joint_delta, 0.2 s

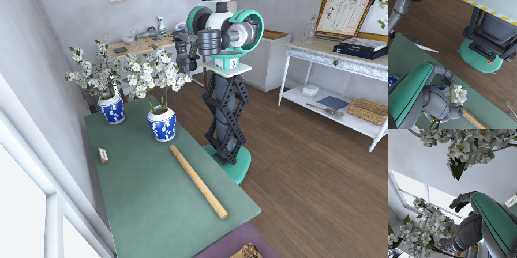R joints 4 17 20 71 130 -81 -2, 441 -281 1104, -4 90 43, 100 0 8, 68, tips 15 5 124, 23 88 126, 7 88 125, -10 40 66, -22 39 59. L joints 95 21 -94 122 94 -84 -10, 255 4 1133, 19 55 -81, 30 76 58, 52, tips 15 -12 125, 24 -78 125, 6 -80 125, -10 -42 59, -21 -41 53. Torso joints 428. Base. Camera 786 1019 1591, -37 -71 -60, -85 52 -9

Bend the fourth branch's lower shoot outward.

Rt500500500i500500500m500500500r500500500l501501500 L500500500500500500500505t500503500i500497500m500497500r500500500l500500500 B500500500
